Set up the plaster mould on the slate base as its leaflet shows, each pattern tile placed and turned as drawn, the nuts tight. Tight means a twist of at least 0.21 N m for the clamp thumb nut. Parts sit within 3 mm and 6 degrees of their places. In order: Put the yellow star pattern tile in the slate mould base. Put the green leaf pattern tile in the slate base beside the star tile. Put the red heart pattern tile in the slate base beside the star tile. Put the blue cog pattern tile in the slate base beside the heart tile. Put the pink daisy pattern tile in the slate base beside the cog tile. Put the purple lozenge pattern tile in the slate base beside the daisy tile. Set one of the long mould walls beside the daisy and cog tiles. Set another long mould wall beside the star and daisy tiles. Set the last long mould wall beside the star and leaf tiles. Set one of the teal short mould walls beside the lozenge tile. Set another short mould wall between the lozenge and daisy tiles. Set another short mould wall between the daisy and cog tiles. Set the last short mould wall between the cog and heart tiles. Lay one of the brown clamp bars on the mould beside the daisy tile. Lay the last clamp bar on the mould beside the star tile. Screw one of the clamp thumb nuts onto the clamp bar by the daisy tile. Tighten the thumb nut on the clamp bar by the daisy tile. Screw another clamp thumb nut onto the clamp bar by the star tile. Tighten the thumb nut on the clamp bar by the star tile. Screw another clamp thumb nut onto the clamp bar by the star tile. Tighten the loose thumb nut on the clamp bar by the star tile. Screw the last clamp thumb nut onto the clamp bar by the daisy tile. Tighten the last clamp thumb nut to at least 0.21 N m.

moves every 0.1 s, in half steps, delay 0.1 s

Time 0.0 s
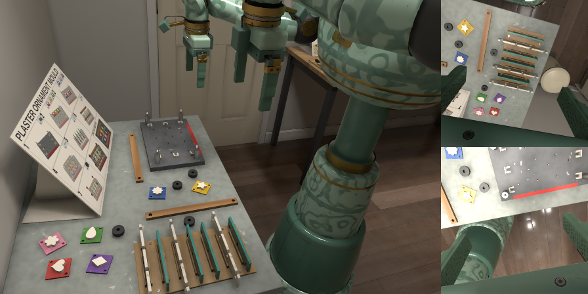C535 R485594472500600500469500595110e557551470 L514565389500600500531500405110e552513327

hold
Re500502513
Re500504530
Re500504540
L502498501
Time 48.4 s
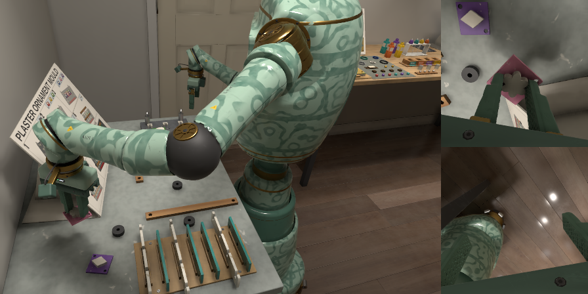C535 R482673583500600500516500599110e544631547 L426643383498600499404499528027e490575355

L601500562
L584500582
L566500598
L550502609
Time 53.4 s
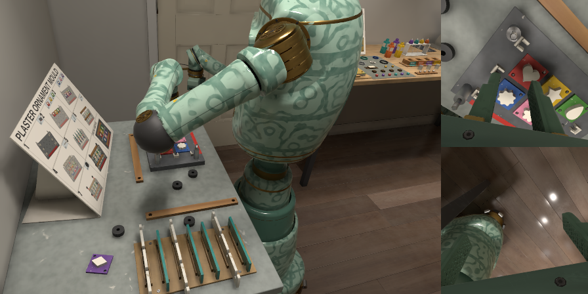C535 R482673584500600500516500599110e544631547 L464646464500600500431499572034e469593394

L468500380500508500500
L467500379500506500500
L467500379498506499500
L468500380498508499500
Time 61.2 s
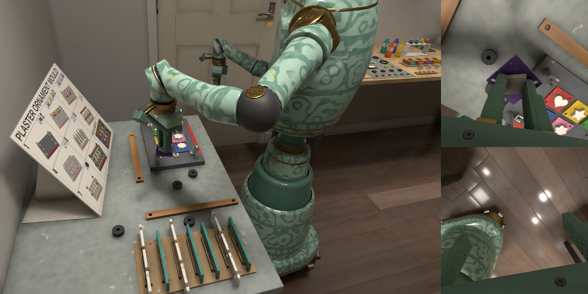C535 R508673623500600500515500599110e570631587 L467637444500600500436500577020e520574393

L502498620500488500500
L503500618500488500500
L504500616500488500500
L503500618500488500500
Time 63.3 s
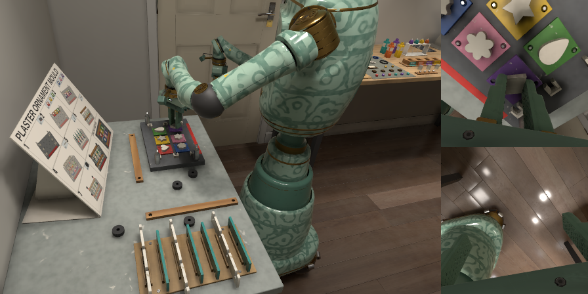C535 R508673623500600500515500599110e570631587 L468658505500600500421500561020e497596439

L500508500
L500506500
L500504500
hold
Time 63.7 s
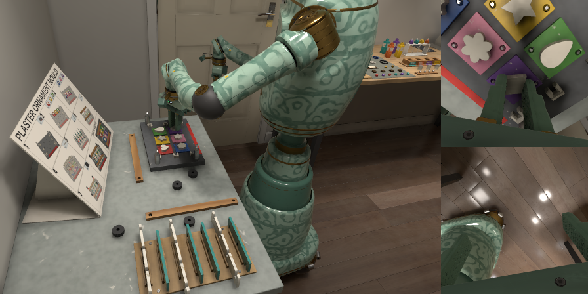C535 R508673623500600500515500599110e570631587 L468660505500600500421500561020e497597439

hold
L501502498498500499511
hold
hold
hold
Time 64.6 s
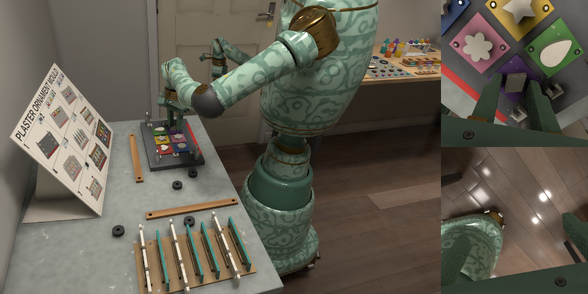C535 R508673623500600500515500599110e570631587 L468658505500600500421501561031e497596439

L519436439500490500500
L530456412500484500500
L535478396500478500500
L537492390500476497500
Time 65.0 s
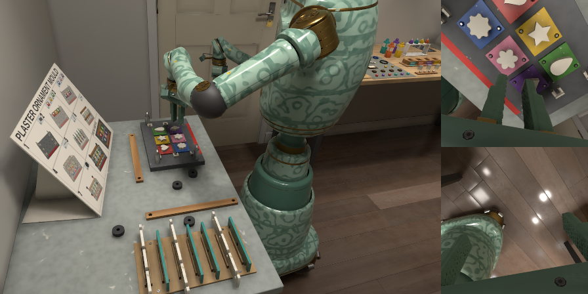C535 R508673623500600500515500599110e570631587 L472646493499600500416499555020e498588425

L538498388500476497500
L538500388498474499500
L537500390498474499500
L538500388500474497500
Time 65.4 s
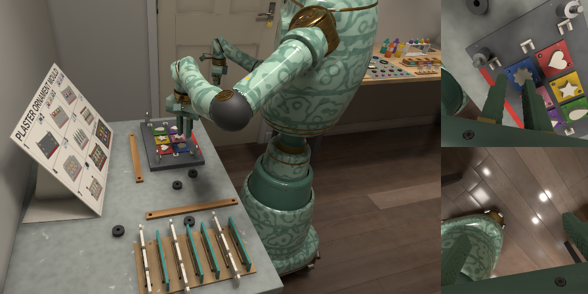C535 R508673623500600500515500599110e570631587 L479645469500600500408500539020e510583404

L537500390500476500500
L537500390500474500500
L537500390498474499500
L537500390498476499500
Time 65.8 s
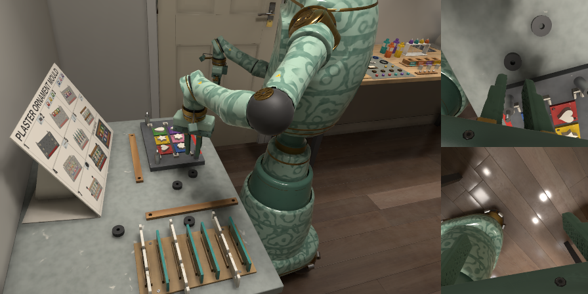C535 R508673623500600500515500599110e570631587 L488645445500600500402499520020e528572388

L535498391500476500500
L535498391500474500500
L537498390498474499500
L537500390500476497500
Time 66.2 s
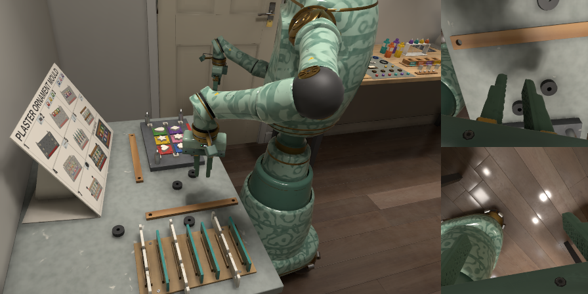C535 R508673623500600500515500599110e570631587 L496645421500600500400500501020e545556380

L534500390500476500500
L535498391500474500500
L536502394500476500500
L533508397500482500500e529478502
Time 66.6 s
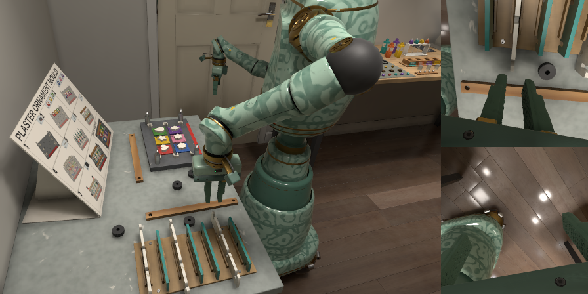C535 R508673623500600500515500599110e570631587 L504645397500600500402500482020e555543379

L528520411500488500500
L521534436498492499500
L512536464
L504528485
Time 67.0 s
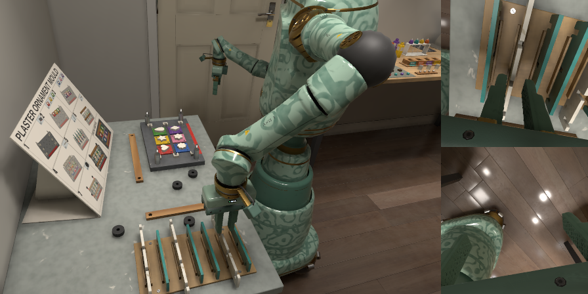C535 R508673623500600500515500599110e570631587 L510650378501600501404501472020e558541379

L502518497
L502506501499500502500
hold
hold
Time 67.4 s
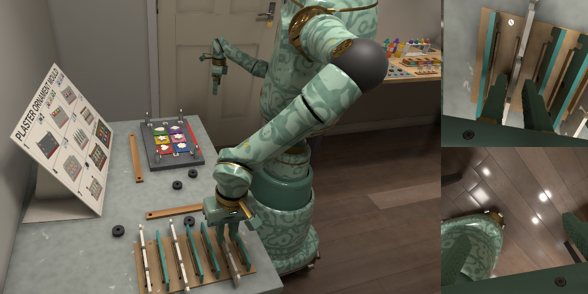C535 R508673623500600500515500599110e570631587 L511654376500600500404500471020e557543379

hold
L499508502
L499516502
L499522502
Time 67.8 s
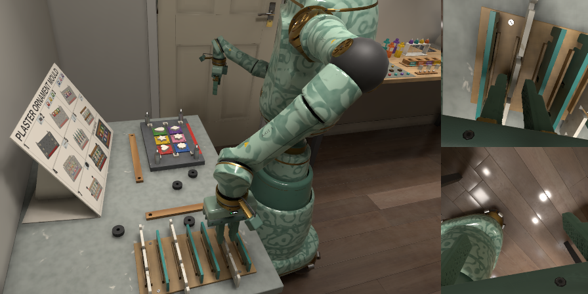C535 R508673623500600500515500599110e570631587 L511655376500600500404500471020e556544379

L499526502
L500522503
L500514500
L500504500
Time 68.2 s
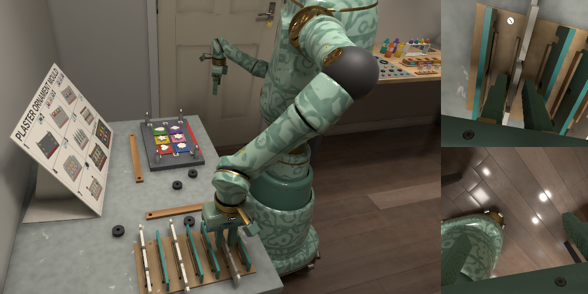C535 R508673623500600500515500599110e570631587 L510660377500600500404500471020e554547379

L502500501500500500480
hold
L500500500
hold
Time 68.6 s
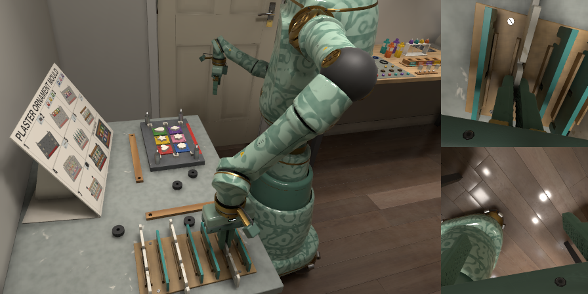C535 R508673623500600500515500599110e570631587 L510661377500600500404500471005e554548379

L500496500
L500484500
L499464502
L499434504
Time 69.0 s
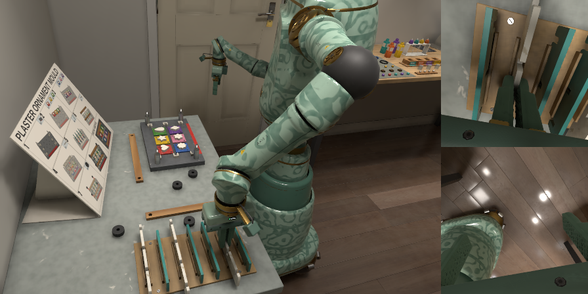C535 R508673623500600500515500599110e570631587 L510659376500600500404500471005e554547379

L498408509
L494394521e548444509
L490394536
L485410559
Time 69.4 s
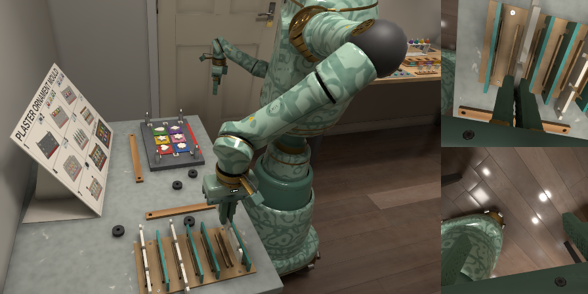C535 R508673623500600500515500599110e570631587 L509638380500600499404500471005e562536380

L480432583
L475462602
L472486612
L470498615e451546488
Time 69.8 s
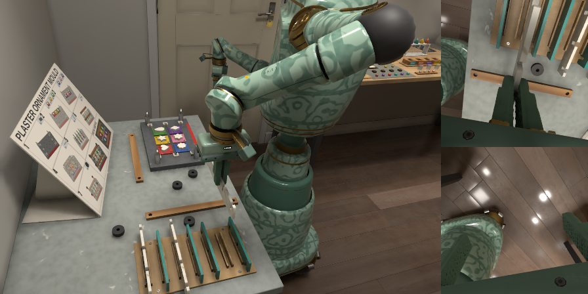C535 R508673623500600500515500599110e570631587 L505626398500600499404500471005e563531382

L470500615e443564489
L470500615e436576491
L471500617
L470500615
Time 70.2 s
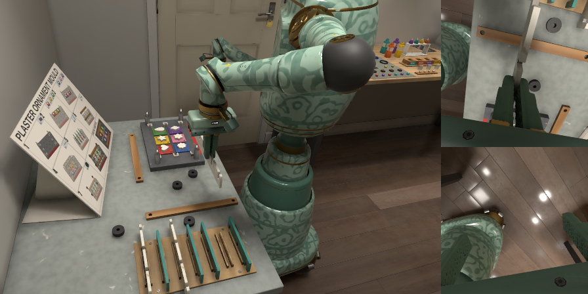C535 R508673623500600500515500599110e570631587 L498626423500600500404500471005e551543380

L471500614
L471500614
L471500614
L471500617
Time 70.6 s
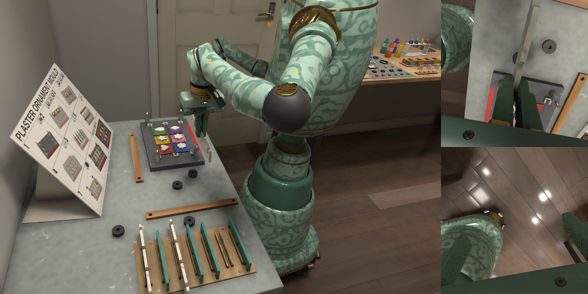C535 R508673623500600500515500599110e570631587 L491626448500600500404500471005e533569385

L471498614
L471498614
L471504614
L474522606
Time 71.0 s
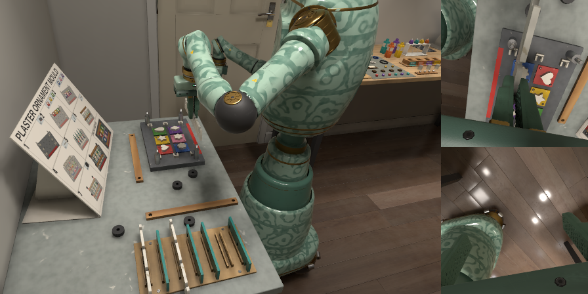C535 R508673623500600500515500599110e570631587 L484626473500600500404500471005e511583404

L477546596
L484572571
L490590546
L496586522
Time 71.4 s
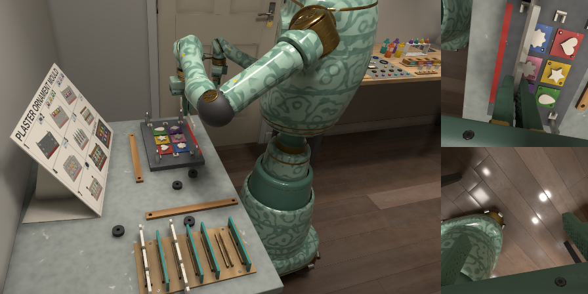C535 R508673623500600500515500599110e570631587 L479638492501600499404501471005e501592422

L500572507e530550513
L502550501e525536507
L502530497
L502516497
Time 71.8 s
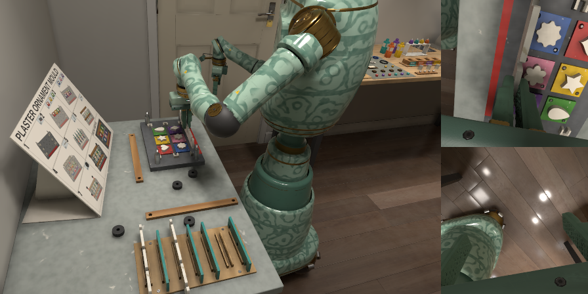C535 R508673623500600500515500599110e570631587 L479652494500600500404500471005e506602427

hold
L501500498
hold
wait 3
L500502497
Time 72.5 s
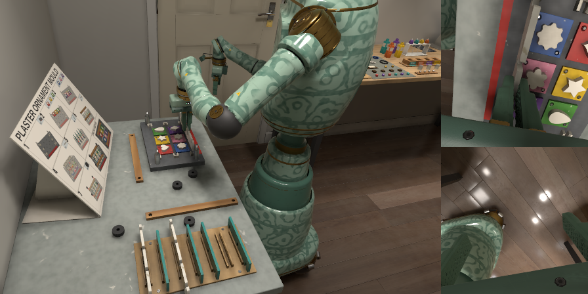C535 R508673623500600500515500599110e570631587 L479653493500600500404500471005e507603427

L500506497
L501508498
L500508500
L500508500
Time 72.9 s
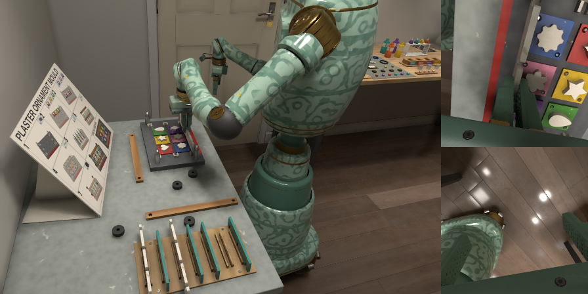C535 R508673623500600500515500599110e570631587 L479654493500600500404500471005e508603427

L500508500
L502508501
L500510500
L500510500502500501500
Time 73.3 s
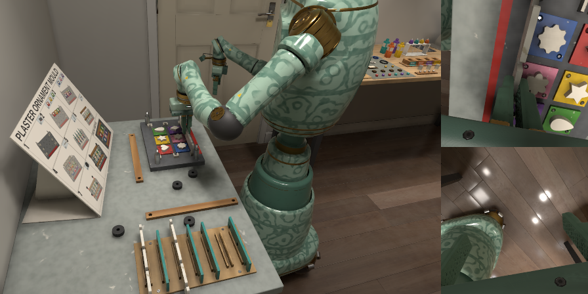C535 R508673623500600500515500599110e570631587 L479656493500600500404500471005e508604427

L500506500
hold
hold
L500500500
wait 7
L500500500500500500513
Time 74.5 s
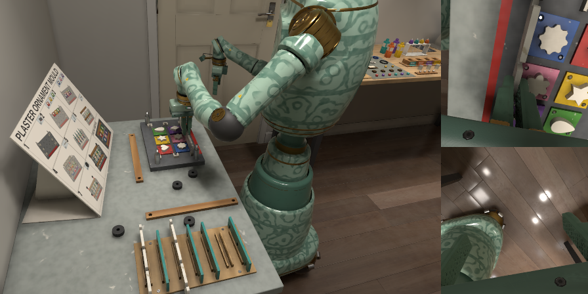C535 R508673623500600500515500599110e570631587 L479657493500600500404500471005e509605427

hold
hold
L500490500
L501476498
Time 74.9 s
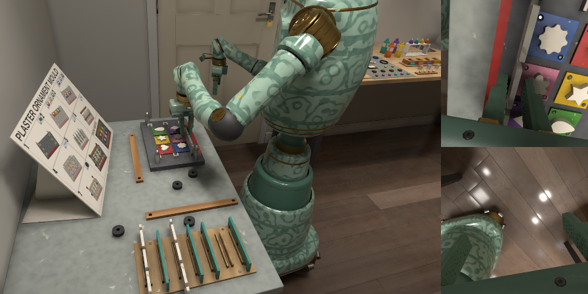C535 R508673623500600500515500599110e570631587 L479657493500600500404500471018e509605427

L502454484
L502436461500500500503
L502440428
L503464401
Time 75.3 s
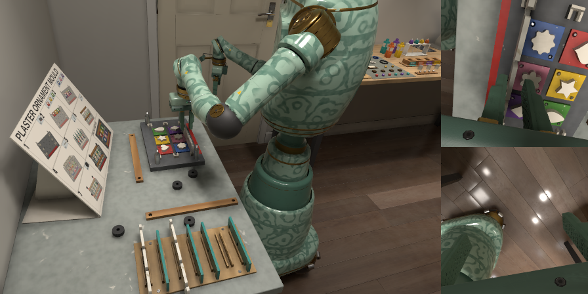C535 R508673623500600500515500599110e570631587 L479648489500600500404500471021e507600423

L505484385e552468409
L504494380
L504498380
L504500380
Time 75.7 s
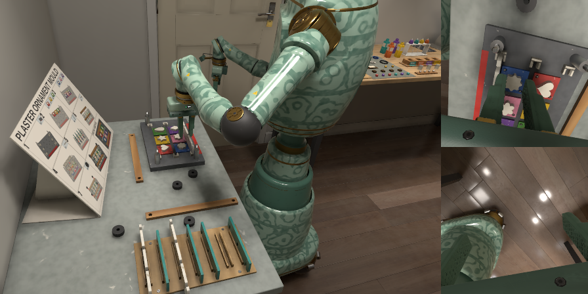C535 R508673623500600500515500599110e570631587 L480643466500600501404500471021e517592404

L504500382
L503500381
L503500381
L503500381
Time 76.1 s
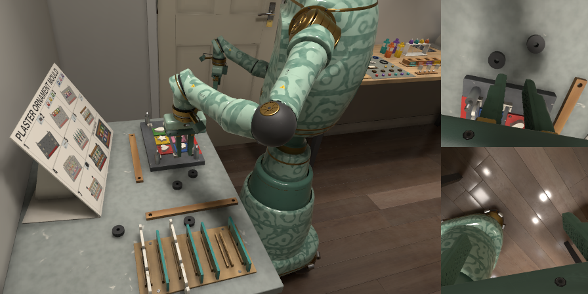C535 R508673623500600500515500599110e570631587 L481643440500600500404500471021e531579389

L503498381
L503498381
L504498382
L504498382
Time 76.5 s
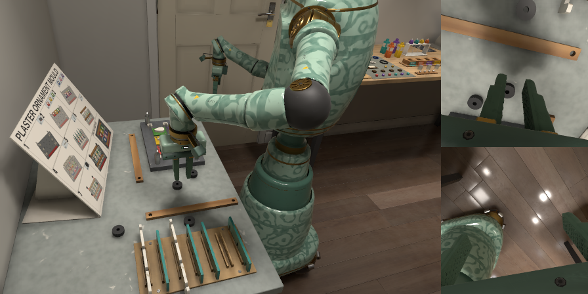C535 R508673623500600500515500599110e570631587 L481643414500600500404500471021e541563381

L503498381
L503500381
L503506384
L505516391
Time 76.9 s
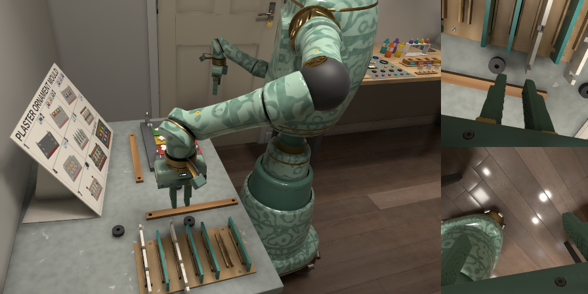C535 R508673623500600500515500599110e570631587 L482643389500600501404500471021e545552380

L504530412
L501544443
L502544471
L502532491
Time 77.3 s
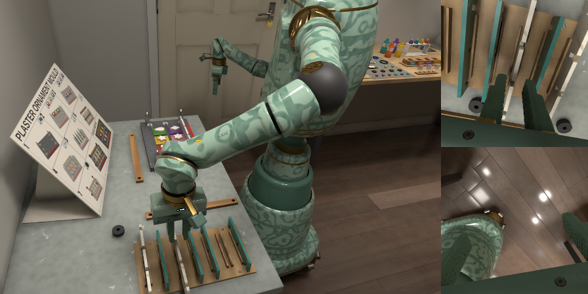C535 R508673623500600500515500599110e570631587 L483650369500600501404500471021e544557380

L502520501
L502508501
hold
hold
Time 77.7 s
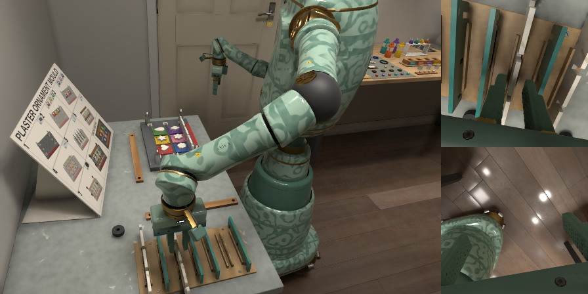C535 R508673623500600500515500599110e570631587 L483654368500600500404500471021e543560381

hold
L499506502
L500514500
L500522500
L502526501
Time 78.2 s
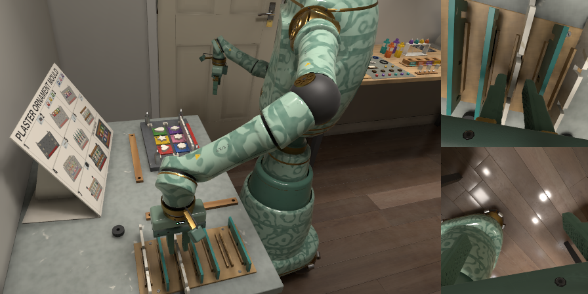C535 R508673623500600500515500599110e570631587 L483656368500600500404500471021e543561381

L502522501
L501512498
L500506500
L499502502500500500479
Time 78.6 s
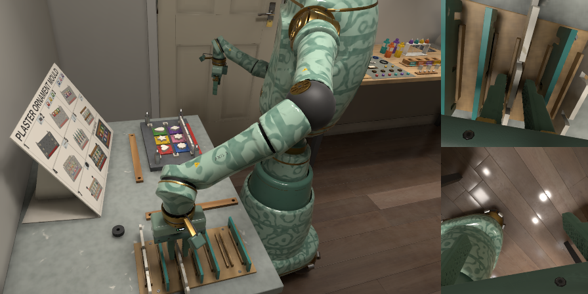C535 R508673623500600500515500599110e570631587 L483660368500600500404500471021e542565381

hold
L500498500
hold
L500496500
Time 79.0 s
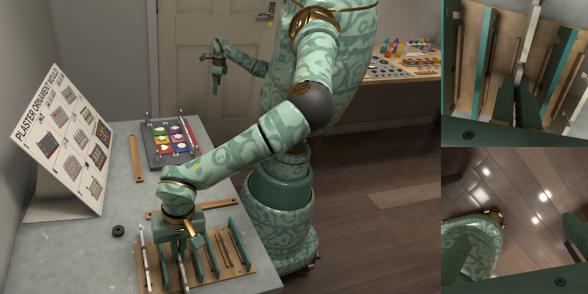C535 R508673623500600500515500599110e570631587 L483661368500600500404500471005e542565382

L500482500
L501462506
L497440530
L492432560
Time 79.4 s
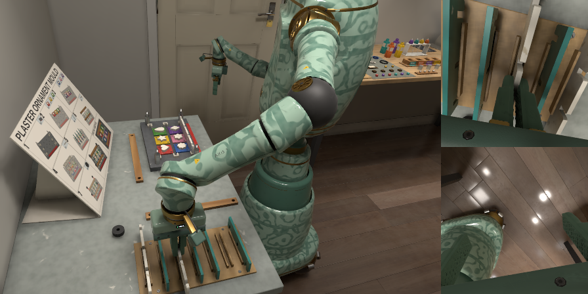C535 R508673623500600500515500599110e570631587 L483657369500600500404500471005e542562381

L489448590
L485474612
L482492622
L482498625
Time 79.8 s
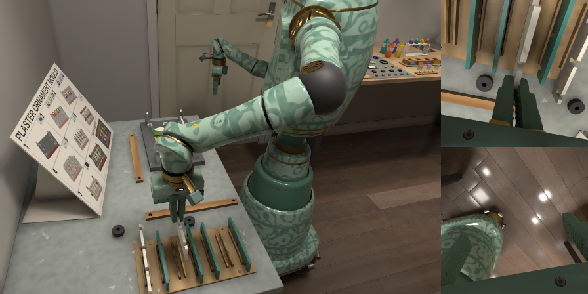C535 R508673623500600500515500599110e570631587 L481646386500600500404500471005e543556380

L484500623
L482498622
L484500623
L484500623
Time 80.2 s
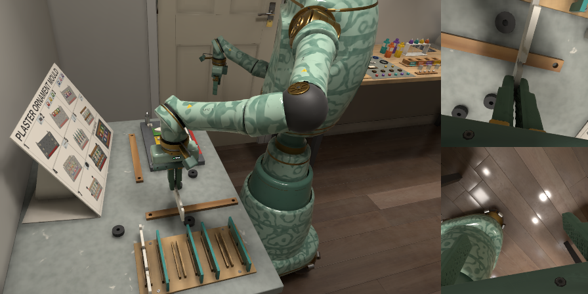C535 R508673623500600500515500599110e570631587 L476646413500600500404500471005e538568383

L483500621
L483498621
L484500623
L482500622
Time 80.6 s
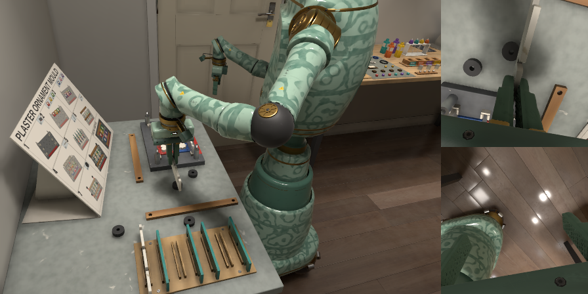C535 R508673623500600500515500599110e570631587 L472646440500600500404500471005e527584393

L484500623
L485498622
L485502622
L485506615
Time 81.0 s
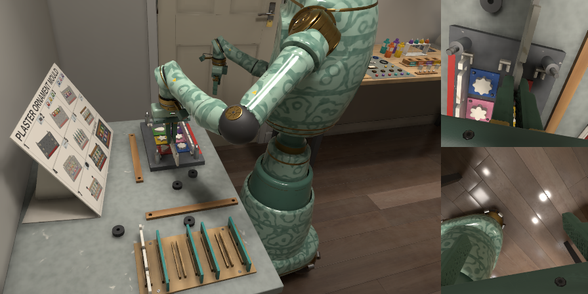C535 R508673623500600500515500599110e570631587 L468646467500600500404500471005e512593409

L488514594
L491524571
L495526536
L499524512
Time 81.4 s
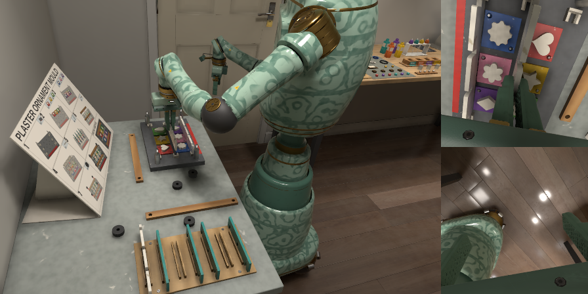C535 R508673623500600500515500599110e570631587 L465649488501600500404501471005e504598426

L500514500
hold
hold
L501500498
L502502497
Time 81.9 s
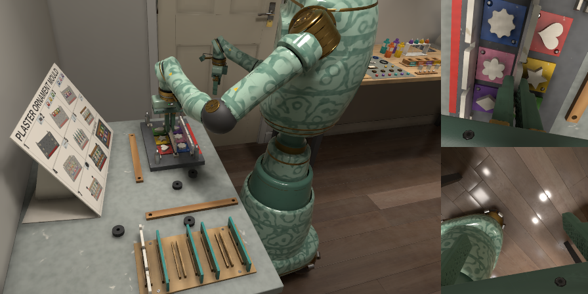C535 R508673623500600500515500599110e570631587 L465653489500600500404500471005e504600428

L502504497
L501506498499500502500
L500508500
L500508500
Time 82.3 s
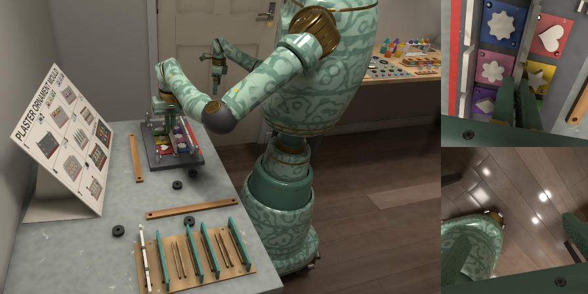C535 R508673623500600500515500599110e570631587 L465654489500600500404500471005e504600428

L500508500
L500508500
L500508500
L500510500
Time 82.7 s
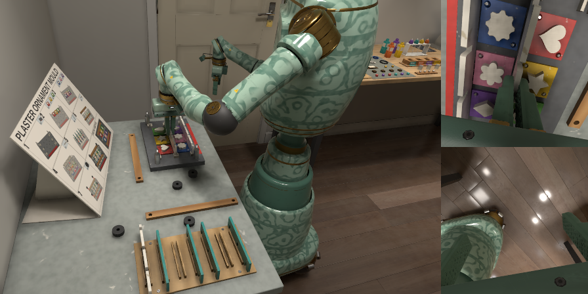C535 R508673623500600500515500599110e570631587 L465656489500600500404500471005e505601429

L501508498
L501504498
hold
hold
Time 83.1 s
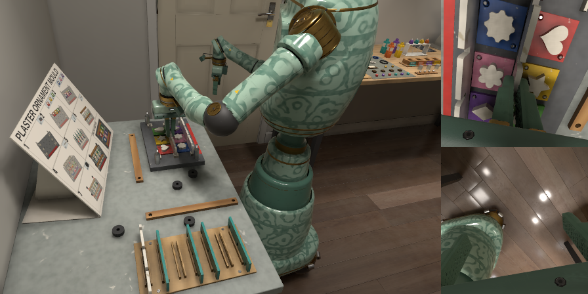C535 R508673623500600500515500599110e570631587 L465657489499600500404499471005e505602429

L500502500498500499513
hold
L502500501500500500500
hold
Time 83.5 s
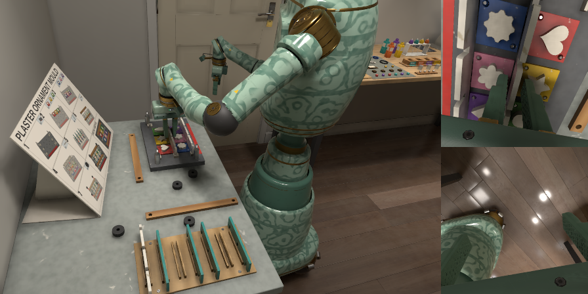C535 R508673623500600500515500599110e570631587 L465658489500600499404500471018e505602429

L501490498
L501476498
L500456487500500500503
L498434463
